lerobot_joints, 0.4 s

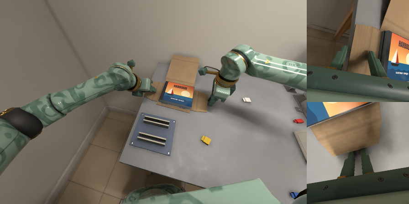R joints 85 66 -80 116 -133 107 -43, 458 -315 12, 0 -1 -100, 86 -51 0, 16. L joints 76 19 -74 96 72 -72 -108, 571 -48 10, 37 -50 -78, -43 -84 33, 48. Torso joints 223. Base. Head -9 53. Camera 190 -12 428, 59 -9 -80, -15 -99 0
{"right_j1.pos": 85.2, "right_j2.pos": 65.6, "right_j3.pos": -79.8, "right_j4.pos": 115.9, "right_j5.pos": -133.4, "right_j6.pos": 106.6, "right_j7.pos": -43.3, "right_grip.pos": 14, "left_j1.pos": 75.7, "left_j2.pos": 19.3, "left_j3.pos": -74.2, "left_j4.pos": 95.5, "left_j5.pos": 72.4, "left_j6.pos": -72.0, "left_j7.pos": -108.1, "left_grip.pos": 44, "t1.pos": 223.3, "forward.pos": 0.0, "left.pos": 0.0, "turn_left.pos": 0.0, "pan.pos": -8.6, "tilt.pos": 53.4}

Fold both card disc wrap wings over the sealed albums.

{"right_j1.pos": 85.3, "right_j2.pos": 63.3, "right_j3.pos": -79.9, "right_j4.pos": 114.8, "right_j5.pos": -133.7, "right_j6.pos": 106.8, "right_j7.pos": -42.3, "right_grip.pos": 14, "left_j1.pos": 75.7, "left_j2.pos": 18.9, "left_j3.pos": -74.3, "left_j4.pos": 95.3, "left_j5.pos": 72.2, "left_j6.pos": -72.1, "left_j7.pos": -107.7, "left_grip.pos": 44, "t1.pos": 223.2, "forward.pos": 0.0, "left.pos": 0.0, "turn_left.pos": 0.0, "pan.pos": -8.6, "tilt.pos": 53.4}
